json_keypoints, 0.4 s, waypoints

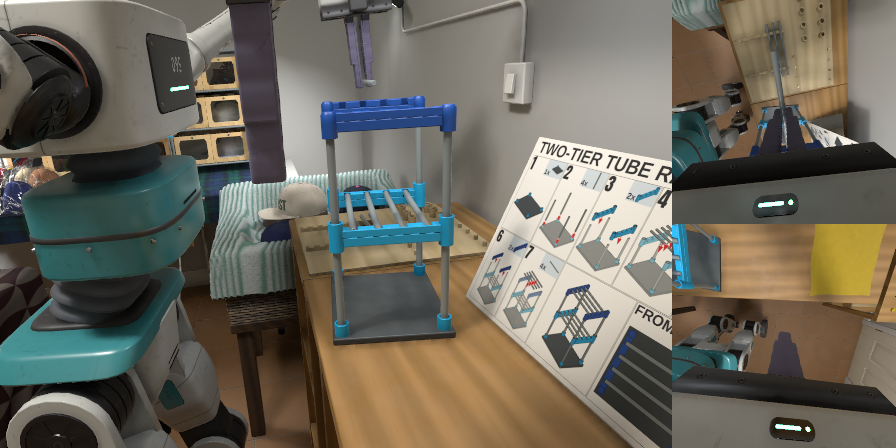R 299 -366 341, 0 -1 -100, 0 -100 1, 0. L 441 234 379, 8 0 -100, 100 6 8, 8. Base. Camera 333 -706 406, 4 95 -32, 100 -6 -6
{"right": {"points": [298.9, -364.6, 461.1, 298.7, -355.6, 341.0, 298.8, -375.6, 341.2]}, "left": {"points": [431.2, 234.3, 498.3, 455.2, 234.9, 379.9, 426.9, 233.3, 377.5]}, "base": [0.0, 0.0, 0.000]}

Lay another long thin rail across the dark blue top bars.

{"right": {"points": [298.9, -364.9, 461.3, 298.8, -355.4, 341.2, 298.9, -375.9, 341.4]}, "left": {"points": [456.4, 91.6, 512.9, 485.9, 90.3, 396.2, 466.1, 90.4, 392.9]}}
